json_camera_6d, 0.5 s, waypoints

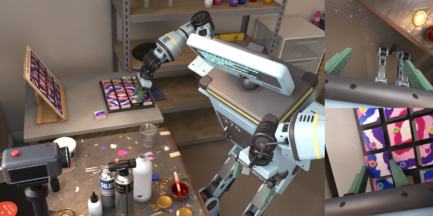R -130 -58 1739, -38 80 46, -30 -58 76, 45. L 280 248 1078, -6 80 59, -61 -50 62, 110. Base. Camera 1026, 5 -81 -58
{"right": {"position": [-0.130, -0.058, 1.739], "rotation": [-0.877, -0.150, -0.457, -0.297, -0.577, 0.760], "gripper": 0.045}, "left": {"position": [0.280, 0.248, 1.078], "rotation": [-0.790, 0.325, -0.521, -0.611, -0.498, 0.616], "gripper": 0.110}, "base": [0.000, 0.000, 0.000]}

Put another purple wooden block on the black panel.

{"right": {"position": [-0.129, -0.040, 1.752], "rotation": [-0.879, -0.155, -0.451, -0.289, -0.578, 0.763], "gripper": 0.033}, "left": {"position": [0.280, 0.248, 1.078], "rotation": [-0.790, 0.325, -0.521, -0.611, -0.498, 0.616], "gripper": 0.110}, "base": [0.000, 0.000, 0.000]}
